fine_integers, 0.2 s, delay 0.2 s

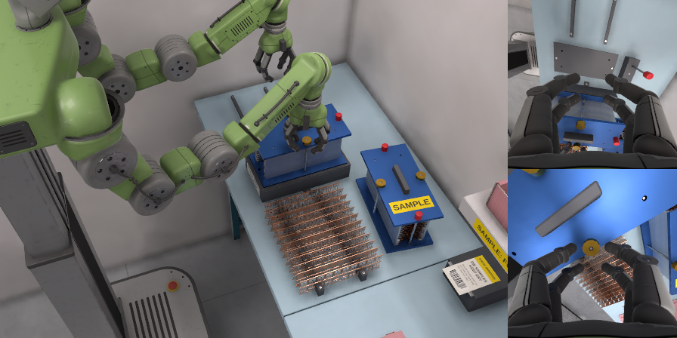R 587 -51 199, 0 0 -100, 86 -50 0, 40, tips 18 -30 146, 18 26 146, -18 22 147, -18 -22 146. L 600 219 236, 0 -1 -100, 99 16 0, 36, tips 19 26 147, 18 -26 146, -18 -26 146, -18 26 147. Base. Camera 147 -971 1278, 20 62 -76, 94 -33 -3
58659,-5124,19919,27236,15644,-23,3993,1836,-2995,14601,1842,2598,14627,-1842,2220,14651,-1842,-2186,14621,60034,21899,23565,20338,23889,-103,3591,1868,2608,14652,1842,-2583,14626,-1842,-2620,14632,-1842,2592,14689,0,0,0

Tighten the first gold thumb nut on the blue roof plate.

58590,-5115,20124,27235,15645,-26,3472,1823,-2513,14598,1842,2518,14634,-1842,2508,14638,-1842,-2423,14604,60036,21892,23575,20334,23883,-91,3565,1868,2618,14651,1842,-2594,14620,-1842,-2545,14630,-1842,2649,14683,-9,5,0
